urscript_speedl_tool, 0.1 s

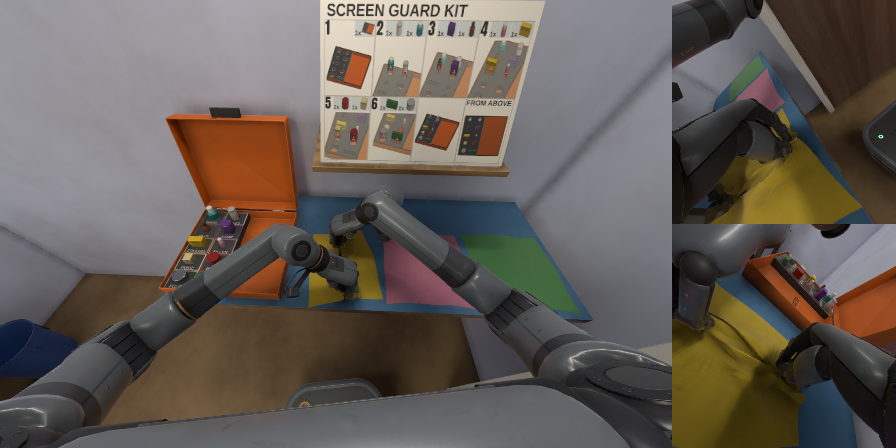R 20 586 411, 0 100 7, -100 -1 5, 0, tips 18 53 120, 25 61 124, 6 51 124, -13 52 121. L 17 585 259, 1 100 6, -100 1 5, 0, tips 18 -48 123, 25 -63 123, 6 -49 125, -13 -51 121. Base. Head -5 50. Camera 618, 0 77 64, 100 0 0

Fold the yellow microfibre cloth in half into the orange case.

speedl(in_tool([0.002, 0.000, -0.012, 0.00, 0.00, 0.00]), a=5) # right
rq_move(255) # right
set_thumb([0.000, 0.000, 0.000]) # right
set_index([0.000, 0.000, 0.000]) # right
set_middle([0.000, 0.000, 0.000]) # right
set_ring([0.000, 0.000, 0.000]) # right
speedl(in_tool([0.002, -0.001, -0.013, 0.00, 0.00, 0.00]), a=5) # left
rq_move(255) # left
set_thumb([0.000, 0.000, 0.000]) # left
set_index([0.000, 0.000, 0.000]) # left
set_middle([0.000, 0.000, 0.000]) # left
set_ring([0.000, 0.000, 0.000]) # left
set_base([0.000, 0.000, 0.00])
set_head([0.00, 0.00])
